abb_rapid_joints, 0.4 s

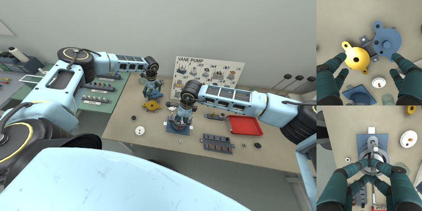R joints 85 16 -103 97 -97 77 -109, 409 6 916, 0 0 -100, 98 20 0, 0, tips 19 -8 130, 19 8 131, -19 5 130, -19 -5 130. L joints 86 38 -110 76 -87 67 20, 542 235 881, 0 0 -100, 95 -31 0, 88, tips 19 52 131, 19 -52 131, -19 -53 131, -19 53 131. Torso joints 756. Base. Head 21 57. Camera 120 27 1443, 51 20 -84, 37 -93 0
T_ROB_R: MoveAbsJ [84.6,15.6,-102.9,96.7,-97.2,76.6,-109.1], vmax, fine, tool0;
T_ROB_R: g_MoveTo 0.0;
T_ROB_R: Set_thumb [18.6,-7.9,130.3];
T_ROB_R: Set_index [18.6,8.3,130.8];
T_ROB_R: Set_middle [-18.6,5.2,130.0];
T_ROB_R: Set_ring [-18.6,-5.2,130.0];
T_ROB_L: MoveAbsJ [86.4,38.3,-110.5,76.3,-87.3,67.2,20.2], vmax, fine, tool0;
T_ROB_L: g_MoveTo 87.8;
T_ROB_L: Set_thumb [18.5,51.7,131.4];
T_ROB_L: Set_index [18.6,-52.3,130.9];
T_ROB_L: Set_middle [-18.6,-52.5,131.0];
T_ROB_L: Set_ring [-18.6,52.7,131.0];
Set_torso [755.8];
Set_base [0.0,0.0,0.0];
Set_head [21.5,56.8];

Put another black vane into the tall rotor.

T_ROB_R: MoveAbsJ [84.0,14.2,-103.1,93.6,-96.8,76.7,-110.8], vmax, fine, tool0;
T_ROB_R: Set_thumb [18.6,6.5,123.6];
T_ROB_R: Set_index [18.6,-15.0,117.9];
T_ROB_R: Set_middle [-18.6,-15.5,117.8];
T_ROB_R: Set_ring [-18.6,15.6,117.7];
T_ROB_L: g_MoveTo 87.7;
T_ROB_L: Set_thumb [18.6,51.7,131.5];
T_ROB_L: Set_index [18.6,-51.7,131.0];
T_ROB_L: Set_middle [-18.6,-52.7,131.0];
T_ROB_L: Set_ring [-18.6,53.1,131.0];
